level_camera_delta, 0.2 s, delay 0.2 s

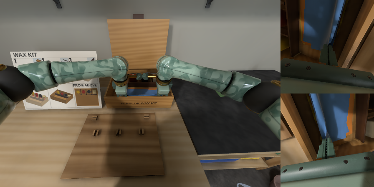R 105 378 414, 0 96 29, -1 -29 96, 2. L -86 379 412, 0 96 29, 1 29 -96, 2. Base. Head 0 42. Camera 437, 0 67 74, 100 0 0

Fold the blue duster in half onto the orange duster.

R500472521503500501498 L500475522501501500498 B500500500
